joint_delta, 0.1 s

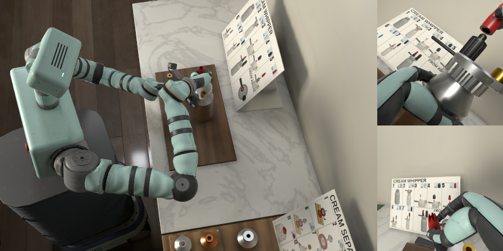R joints 83 53 -51 116 65 -80 145, 578 -18 280, 28 75 -60, 94 -35 0, 8, tips 13 24 104, 13 52 105, 6 37 54. L joints 37 19 -38 106 -8 -45 146, 574 -32 132, 45 -89 -9, -89 -45 1, 78, tips 13 4 104, 20 -89 104, 5 -84 106. Torso joints 183. Base. Camera 235 -810 1469, 16 45 -88, 92 -38 -3

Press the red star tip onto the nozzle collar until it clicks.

R500500500500501501499492t501508498i501494498m500500500 L500500500500500500500485t500492501i500505502m500504500 B500500500
